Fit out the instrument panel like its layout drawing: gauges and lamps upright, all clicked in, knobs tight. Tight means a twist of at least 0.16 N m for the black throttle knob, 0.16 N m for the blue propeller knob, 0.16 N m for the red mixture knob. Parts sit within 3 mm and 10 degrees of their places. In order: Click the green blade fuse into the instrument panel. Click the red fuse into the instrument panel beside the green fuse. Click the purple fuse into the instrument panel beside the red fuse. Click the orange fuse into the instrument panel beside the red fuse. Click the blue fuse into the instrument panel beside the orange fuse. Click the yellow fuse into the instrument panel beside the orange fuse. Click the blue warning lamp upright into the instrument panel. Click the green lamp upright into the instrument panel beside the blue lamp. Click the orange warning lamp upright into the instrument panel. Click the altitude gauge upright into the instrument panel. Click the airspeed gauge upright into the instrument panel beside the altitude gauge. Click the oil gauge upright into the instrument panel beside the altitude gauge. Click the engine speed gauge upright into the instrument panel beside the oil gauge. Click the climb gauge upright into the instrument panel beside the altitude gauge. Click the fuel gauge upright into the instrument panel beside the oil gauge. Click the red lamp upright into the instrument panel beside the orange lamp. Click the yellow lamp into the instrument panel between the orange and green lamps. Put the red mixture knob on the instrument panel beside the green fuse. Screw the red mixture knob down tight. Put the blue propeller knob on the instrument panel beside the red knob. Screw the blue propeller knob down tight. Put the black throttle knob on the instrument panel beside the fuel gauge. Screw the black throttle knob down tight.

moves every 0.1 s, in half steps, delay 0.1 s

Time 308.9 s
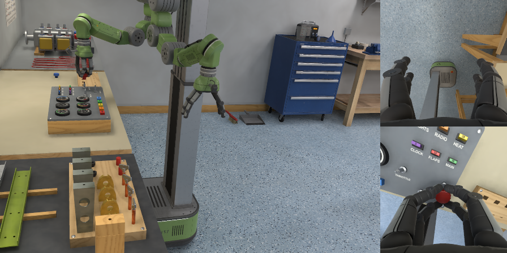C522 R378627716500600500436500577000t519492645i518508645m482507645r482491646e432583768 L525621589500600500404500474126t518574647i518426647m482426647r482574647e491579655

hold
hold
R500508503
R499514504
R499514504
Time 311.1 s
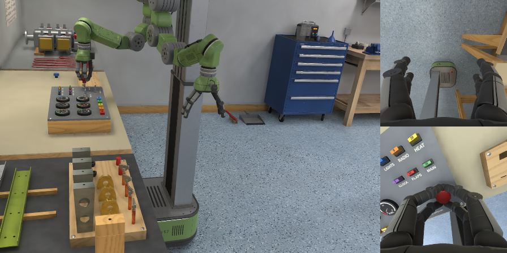C522 R379632717500600500534500594000t519492645i518508645m482507645r482491645e432591768 L525621589500600500404500474126t518574647i518426647m482426647r482574647e491579655

R499500502500608500500
R499500502502608501500
R499500502502608501500
R499500502500608500500
R499500502500608500500
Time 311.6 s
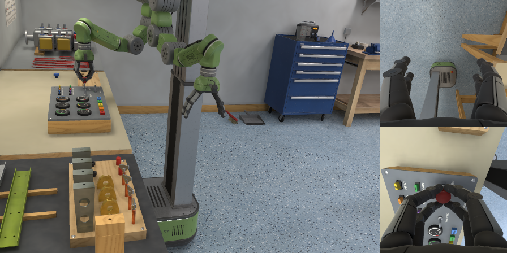C522 R379632716500600500598500520000t519492645i518508645m482507645r482491645e431595767 L525621589500600500404500474126t518574647i518426647m482426647r482574647e491579655

R500500503500608500500
R500500503500606500500
R500500503500606500500
R500500503500608500500
R500500503500608500500
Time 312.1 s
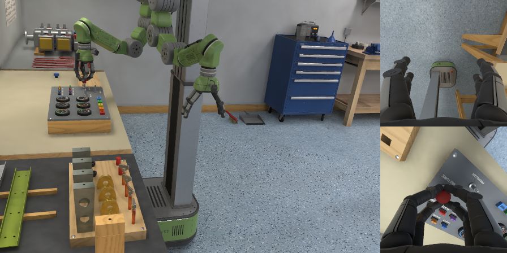C522 R379632716499600500561501420000t519492645i518508645m482507645r482491645e430598766 L525621589500600500404500474126t518574647i518426647m482426647r482574647e491579655

R500500503498608499500
R500498503498608499500
R502498504500608500500
R502500504500608500500
R502498504500608500500
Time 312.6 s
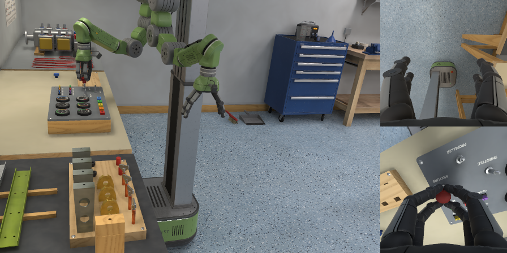C522 R378633716500600500474500404000t519492645i518508645m482507645r482491645e430598766 L524621589500600500404500474126t518574647i518426647m482426647r482574647e491579655

R502498504498608499500
R502498504498608499500
R503498502500608500500
R503498502500600500500
R503498502499562502500
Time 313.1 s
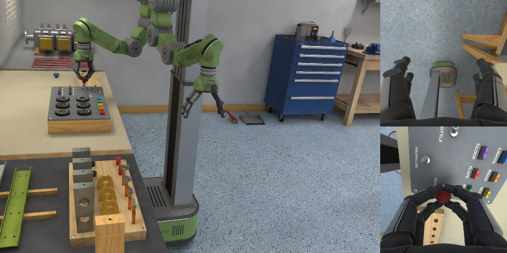C522 R378633717500600500402501480000t519492645i518508645m482507645r482491645e430598766 L524621589500600500404500474126t518574647i518426647m482426647r482574647e491579655

R503498502499522502500
Re506468505
Re506468505
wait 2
Ri500486494m500487494
R502500501t499503499i500491496m500493496r500509496
Rt499496501i500502500m500503500r500499500
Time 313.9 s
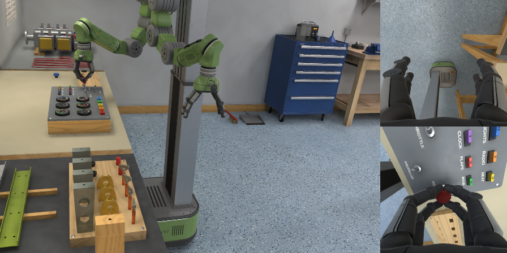C522 R378633717500600500401500490001t519491645i518508645m482507645r482491646e430598766 L525621589500600500404500474126t518574647i518426647m482426647r482574647e491579655

R503500502t499491502i500509501m500510502r500492501
Rt499490502i500510501m500511502r500491501
Rt499492501i500510501m500511502r500490501
Rt500497501m500507501r500495501
Rt501500500i500501500m500502500r500499500
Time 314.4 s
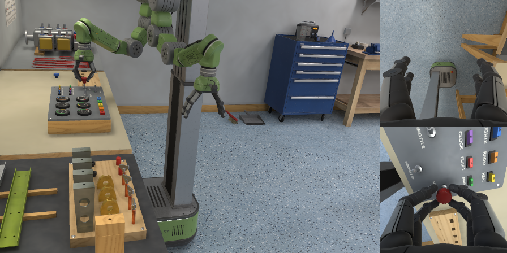C522 R379633716500600500401500489023t518481647i518520647m482519647r482481647e430598766 L525621589500600500404500474126t518574647i518426647m482426647r482574647e491579655

R500500503500492500500t500501500i500499500m500499500e502490501 Le500502500
R500500503500454500500i500498500
R500498503500414500500r500501500
R500500503500396500500m500499500
R502498501500392500500
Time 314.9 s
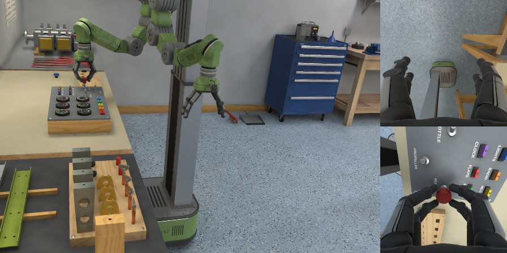C522 R378633717500600500427500432021t518482647i518518646m482518647r482482647e431595767 L525621589500600500404500474126t518574647i518426647m482426647r482574647e491579655

R502498501500392500500
R500498503500392500500
R500500503500392500500
R500500503500392500500
R500500503500390500500
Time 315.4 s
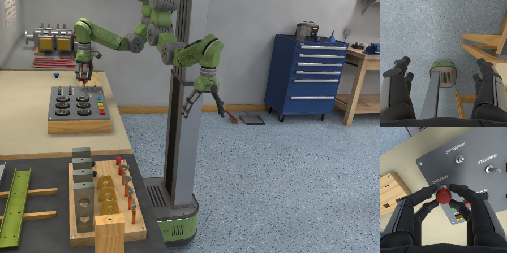C522 R378633716500600500510500401020t518482647i518518646m482518647r482482647e432591768 L525621589500600500404500474126t518574647i518426647m482426647r482574647e491579655

R500500503500392500500
R500498503500392500500
R500498503500392500500
R502498501500392500500
R502500501500392500500
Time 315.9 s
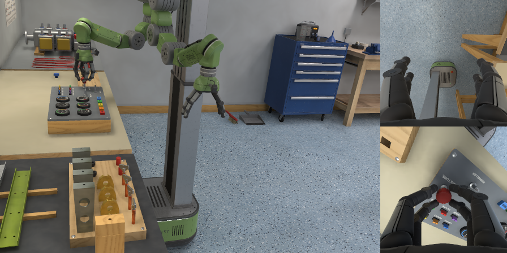C522 R379633716500600500591500458020t518482647i518518646m482518647r482482647e433587769 L525621589500600500404500474126t518574647i518426647m482426647r482574647e491579655

R500500503500390500500
R500500503500392500500
R500498503500392500500
R500498503498392499500
R500498503498392499500
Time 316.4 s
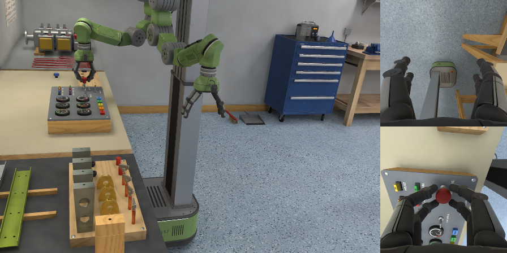C522 R378633717500600500583500556020t518482647i518518646m482518647r482482647e433582769 L525621589500600500404500474126t518574647i518426647m482426647r482574647e491579655

R502500501500392500500
R502500501499392502500
R500498503500390500500
R500500503500392500500e500498500
R500500503498392499500
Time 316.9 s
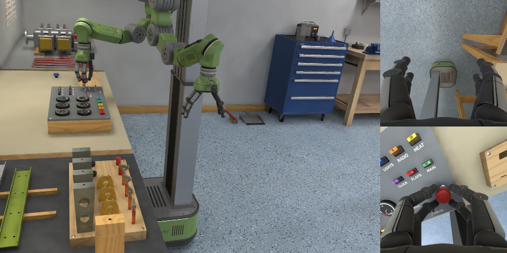C522 R379633716500600501495499600020t518482647i518518646m482518647r482482647e433579769 L525621589500600500404500474126t518574647i518426647m482426647r482574647e491579655

R500498503500390500500e500500500
R499498502499398502500
R500500503500438500500e500502500
R500500503500478500500
hold
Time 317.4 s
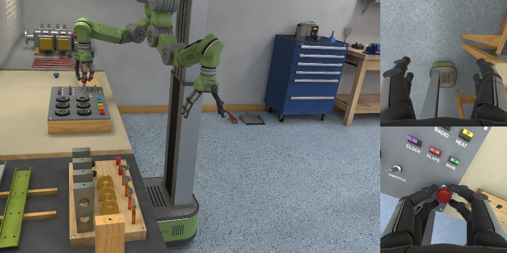C522 R378633716500600500432500573020t518482647i518518646m482518647r482482647e434579770 L525621589500600500404500474126t518574647i518426647m482426647r482574647e492580655

Rt500503500i500497500m500497500r500503500
Rt500505500i500495500m500495500r500505500
Rt500505500m500495500r500505500
Rt500505500i500495500m500494500r500505500
Rt500505500i500495500m500494500r500506500
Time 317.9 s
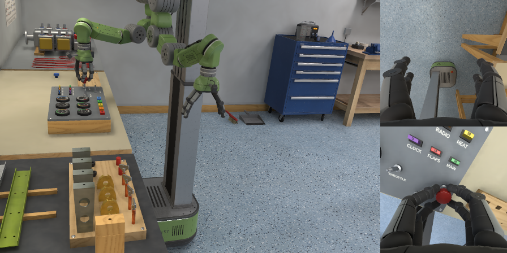C522 R378633716500600500432500573011t518487647i518513647m482513647r482487647e434579770 L525621589500600500404500474126t518574647i518426647m482426647r482574647e492580655

Rt500500499i500495500m500499500r500501500
Rt500504498i500495498m500493497r500506497
Rt500509496i500489495m500487494r500512494
R502500501498508499500t500513495i500485492m500482491r500517492
R502498501500546500500t500511495i500485493m500484492
R500498503500586500500t500510496i500485493m500484493r500515493
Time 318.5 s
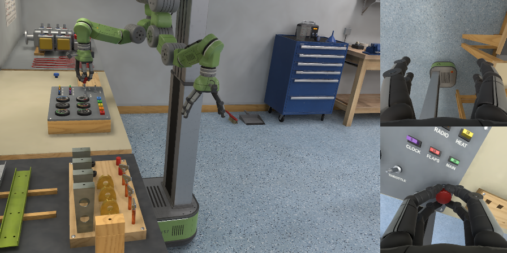C522 R378633717500600500451500587002t519491645i518510646m482509646r482491646e434580769 L525621589500600500404500474126t518574647i518426647m482426647r482574647e491580655

R500498503500604500500
R502496501500608500500t499509496
R502496501500608500500
R502498501500608500500
R500498503500608500500
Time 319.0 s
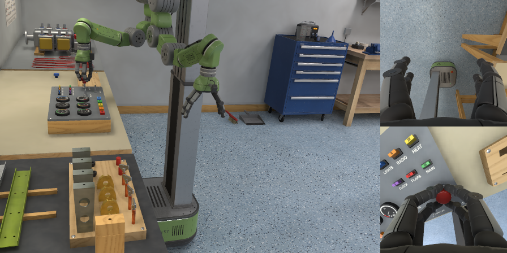C522 R379633717501600500549500587001t520492645i518509646m482509646r482491646e433585769 L524621589500600500404500474126t518574647i518426647m482426647r482574647e492580655

R502496501500608500500
R500498503502608501500
R500498503502608501500
R500496503500608500500
R500496503500608500500
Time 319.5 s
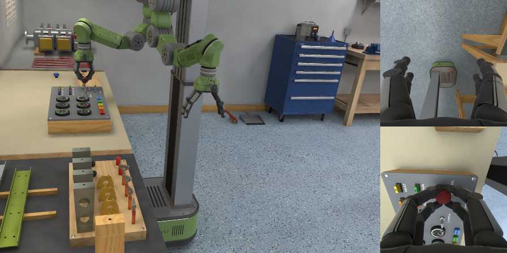C522 R379633716500600500599500514001t519492646i518509646m482508646r482491646e432590768 L525621589500600500404500474126t518574647i518426647m482426647r482574647e492580655

R500496503500608500500
R500496503500608500500
R500496503500608500500e498502499
R500496503500608500500
R500496503500608500500e497502498
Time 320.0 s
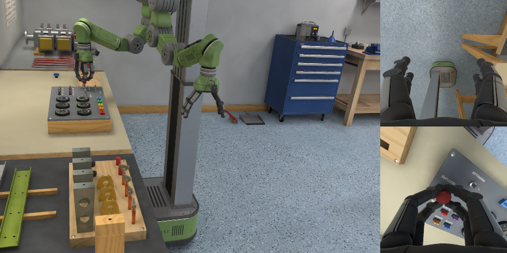C522 R378633716500600500564500423001t519492646i518509646m482509646r482491646e431593768 L525621589500600500404500474126t518574647i518426647m482426647r482574647e491579655

R500496503500608500500e497498498
R500496503500606500500e498496499
R500496503500608500500e498498499
R502496504500608500500e498498499
R502496504500608500500e498496499
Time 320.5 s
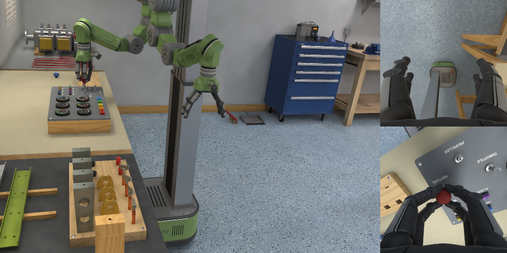C522 R378633716500600500468500405001t519492646i518509646m482509646r482491646e431593767 L525621589500600500404500474126t518574647i518426647m482426647r482574647e491579655

R500496503500608500500e498496499
R502496504500608500500e500498500
R503496502500608500500
R502496501500608500500
R502496501499608502500
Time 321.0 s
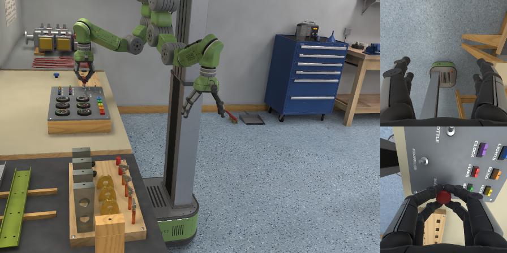C522 R378633716500600500401500488001t519492646i518509646m482509646r482491646e431595767 L524621589500600500404500474126t518574647i518426647m482426647r482574647e491579655

R503496502499600502500
R503496502500562500500
R502496501500522500500
hold
R502496501500500500500
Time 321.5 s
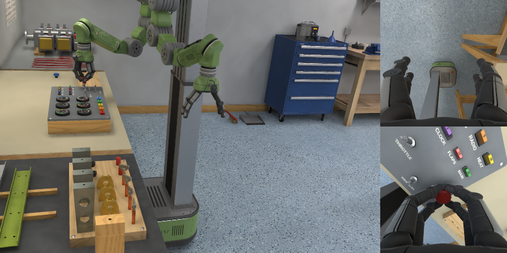C522 R378633717500600500403500526001t519492646i518509646m482509646r482491646e431597767 L524621589500600500404500474126t518574647i518426647m482426647r482574647e491579655

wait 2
Rt499509496r500515493
Rt499505498i500491496m500491496r500510496
R502498501t499496500i500501499m500501499r500499499
Rt499491501i500508501m500508501r500492501
Rt499490501i500509501m500509501r500492501
Rt499492501i500508501m500509501r500492501
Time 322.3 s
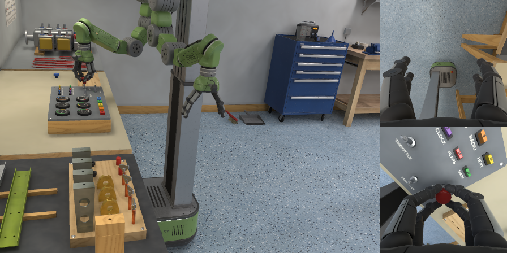C522 R378633716500600500403500526015t519484646i518515646m482515646r482485646e430597766 L525621589500600500404500474126t518574647i518426647m482426647r482574647e491579655

Rt500497500i500504500
Rt500501500i500501500m500501500r500499500
R501500506500492500500t500501500i500499500
R501500506500454500500t500501500r500501500
R500500503500414500500m500499500
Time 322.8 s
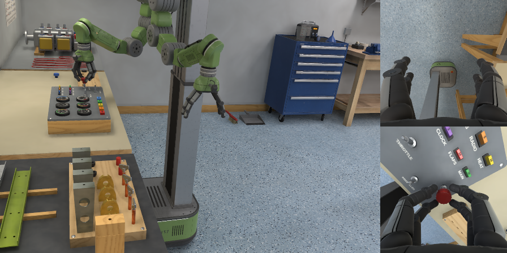C522 R378633717500600500401500512020t518482647i518518647m482519647r482481647e431597767 L525621589500600500404500474126t518574647i518426647m482426647r482574647e491579655

R502500501500396500500
R502498501498392499500
R500498503498390499500
R500500503500390500500
R500500503500392500500
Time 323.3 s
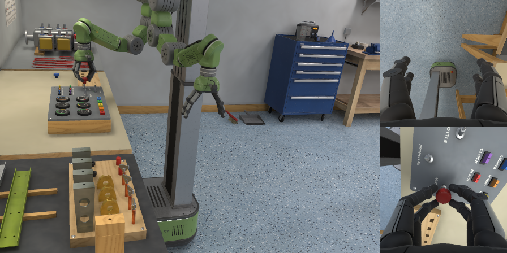C522 R378633716500600500430500428020t518482647i518518647m482518647r482482647e431593768 L525621589500600500404500474126t518574647i518426647m482426647r482574647e491579655

R500498503500392500500
R500498503500392500500
R502500501500392500500
R502500501500392500500
R500498503500390500500
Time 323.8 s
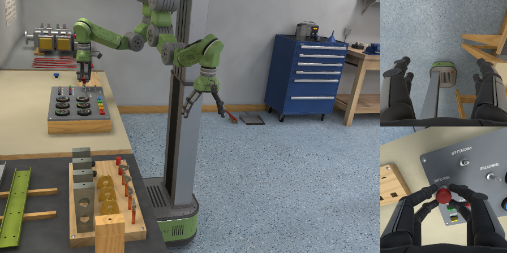C522 R379633716500600501535501406020t518482647i518518647m482518647r482482647e432589768 L525621589500600500404500474126t518574647i518426647m482426647r482574647e491579655

R500498503498390499500
R500500503498392499500
R500500503500392500500
R500500503500392500500
R500498503499392502500
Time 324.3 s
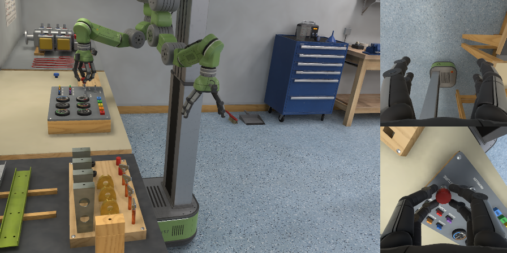C522 R378633716500600500596500472020t518482647i518518647m482518647r482482647e433584769 L525621589500600500404500474126t518574647i518426647m482426647r482574647e491579655

R502498501499392502500
R502498501500390500500
R502500504500390500500
R500500503500392500500
R500500503500392500500
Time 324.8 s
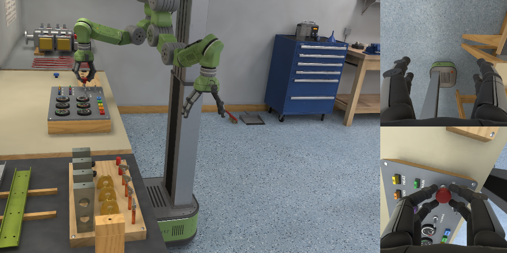C522 R379633716500600500566500575020t518482647i518518647m482518647r482482647e434580769 L525621589500600500404500474126t518574647i518426647m482426647r482574647e491579655

R500498503498392499500e500496500
R500498503498392499500
R499500502500390500500e500502500
R500500503500390500500
R502500501500392500500
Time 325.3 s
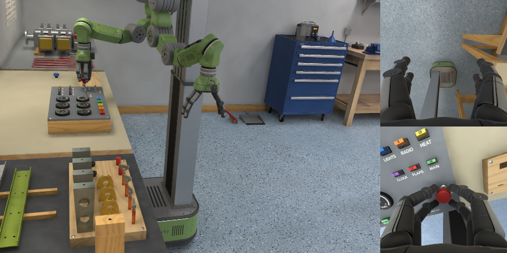C522 R379633717500600501469500595020t518482647i518518647m482518647r482482647e433579769 L525621589500600500404500474126t518574647i518426647m482426647r482574647e492580655

R500498503500398500500
R500500503498436499500
hold
hold
Rt500503500i500497500m500497500r500503500
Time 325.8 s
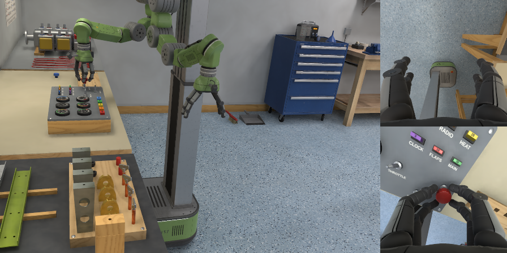C522 R378633716501600500428500570020t518482647i518518647m482518647r482482647e434576770 L525621589500600500404500474126t518574647i518426647m482426647r482574647e492580655

Rt500505500i500495500m500495500r500505500
Rt500505500i500495500m500495500r500505500
Rt500505500i500495500m500495500r500505500
Rt500505500i500495500m500495500r500505500
Rt500500499i500499500m500499500r500506500
Rt500504498i500494497m500493497r500506497
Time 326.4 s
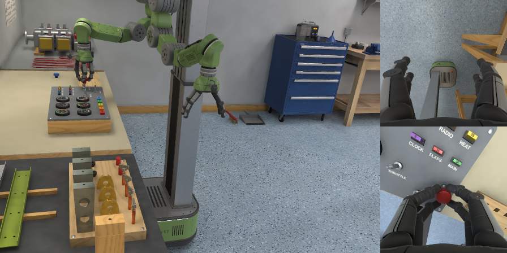C522 R378633716501600500428500570009t518488647i518513647m482513647r482488648e434576770 L525621589500600500404500474126t518574647i518426647m482426647r482574647e492580655

Rt500508496i500488494m500487494r500511494
R500498503500506500500
R500498503499544502500
R502498501500586503500m500491496
R502498501500604500500t500508497i500489496m500490496r500510496
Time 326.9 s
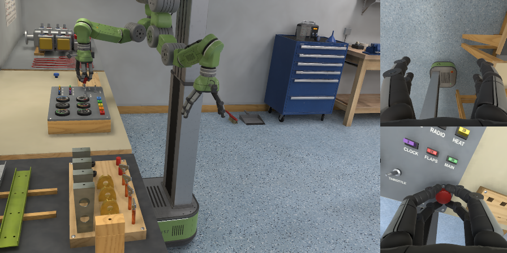C522 R379633717500600500464500593005t519490646i518510646m482509646r482491645e434578770 L525621589500600500404500474126t518574647i518426647m482426647r482574647e492580655

R500498503500608500500t499509497i500487495m500488495r500511495
R500498503500608500500t499509496i500486494m500486494r500513494
R502498501500608500500t499509496i500486494r500514494
R502496501500608500500
R500496503500608500500i500486493
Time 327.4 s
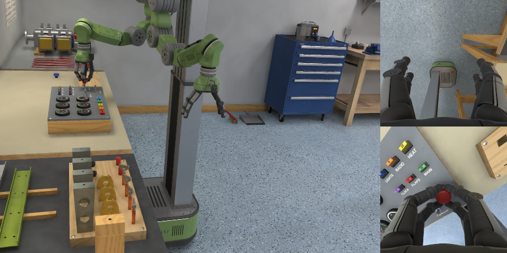C522 R379633716500600500561500579003t519491646i518510646m482508645r482491646e433584769 L525621589500600500404500474126t518574647i518426647m482426647r482574647e492580655

R500498503500608500500m500487494
R500498503500608500500
R500496503500608500500
R500496503500608500500
R500498503500608500500
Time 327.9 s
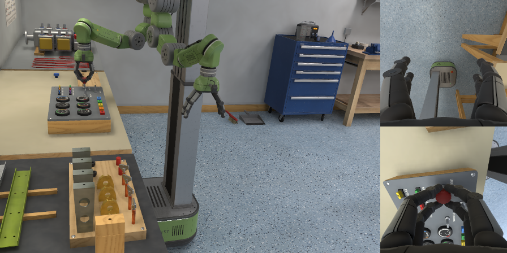C522 R379633716500600500599500489002t519491646i518509646m482508645r482491646e433589769 L525621589500600500404500474126t518574647i518426647m482426647r482574647e492580655

R500498503500608500500
R500496503501608498500
R500496503501608498500
R500498503500608500500e498506499
R500496503500606500500
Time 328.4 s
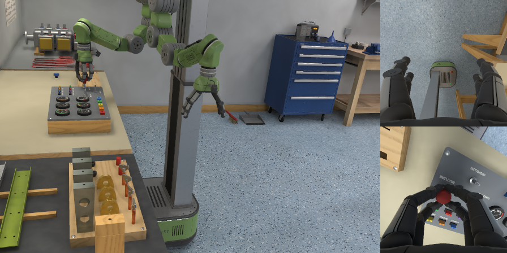C522 R378633716500600500552500414002t519491646i518509646m482508645r482491646e432593768 L524621589500600500404500474126t518574647i518426647m482426647r482574647e491580655

R502496504500606500500e500498500
R500496503500608500500t499510495i500485493m500486493r500514493
R500496503500608500500e497502498
R502496504500608500500e498500499
R503496502500608500500e500496500
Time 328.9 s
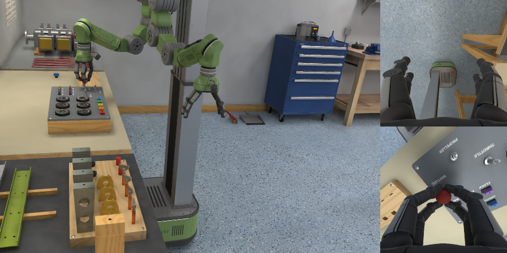C522 R378633716500600500455500411002t519491645i518510646m482508645r482491645e431594767 L524621589500600500404500474126t518574647i518426647m482426647r482574647e491579655

R502496501500608500500e500496500
R502496501500608500500
R503496502499608502500e497508498
R502496501499608502500
R502496501500602500500
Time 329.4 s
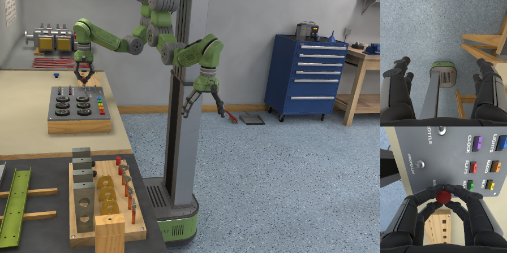C522 R378633717500600500400500492002t519492645i518509646m482508645r482491645e431595767 L524621589500600500404500474126t518574647i518426647m482426647r482574647e491579655

R502496501500564500500
hold
hold
Rt499508496i500487494m500487494r500513494
Ri500486494
Rt499504498i500491496m500492496r500508496
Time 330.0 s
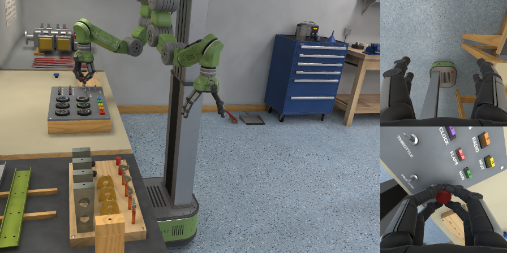C522 R378633717500600500402500520002t519491645i518510646m482509645r482491646e431597767 L524621589500600500404500474126t518574647i518426647m482426647r482574647e491579655

R502498501t499497500i500501499m500502499r500498499
Rt499491501i500508501m500509501r500492501
Rt499491501i500508501m500510501r500491501
Rt499492502i500508501m500509502r500491502
Rt500498501i500504501m500504501r500495501
Ri500501500m500501500r500499500
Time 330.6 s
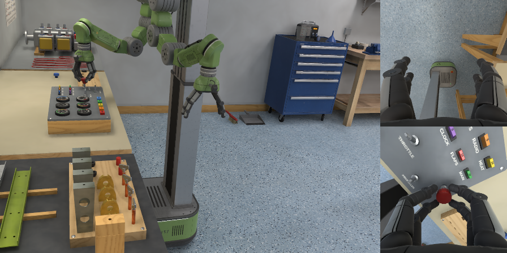C522 R379633716500600500402500520022t518481647i518519647m482519647r482481647e431597767 L525621589500600500404500474126t518574647i518426647m482426647r482574647e492579655

R499500504500494500500m500499500r500501500
R499500504500456500500
R502500504500414500500r500501500
R503500502500394500500
R502498501500392500500
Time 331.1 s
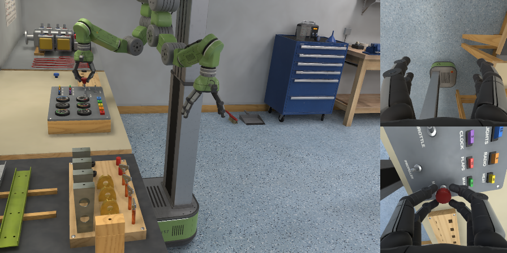C522 R378633716500600500410500457021t518482647i518519647m482518647r482482647e431595767 L525621589500600500404500474126t518574647i518426647m482426647r482574647e491579655

R500498503500392500500
R500500503498392499500
R500500503498392499500
R500498503500392500500
R500500503500392500500
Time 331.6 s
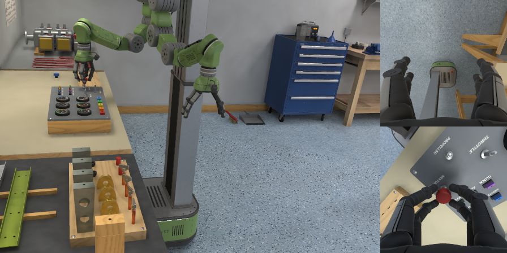C522 R378633717500600500489500401021t518482647i518519647m482518647r482482647e432591768 L525621589500600500404500474126t518574647i518426647m482426647r482574647e491579655

R502500501500392500500
R502498501500392500500
R502498501500390500500
R500500503500390500500
R500500503500392500500
